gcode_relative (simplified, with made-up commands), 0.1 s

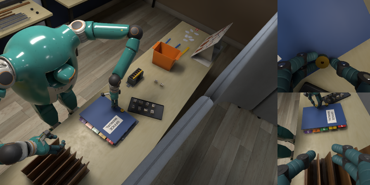R 399 -257 270, 0 68 -73, 100 -5 -4, 29, tips 0 -24 145, 12 23 146, -12 23 146. L 363 188 55, 0 0 -100, -78 62 0, 23, tips 0 21 145, 12 -19 146, -12 -20 147. Base. Camera 811 -409 1152, -26 56 -78, 80 58 15

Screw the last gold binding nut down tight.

T1 G91 G1 X0.0 Y0.0 Z0.0 A0.0 B0.0 C0.0 S29.2
T2 G91 G1 X0.8 Y-0.5 Z-0.2 A-0.6 B-0.1 C12.9 S29.1
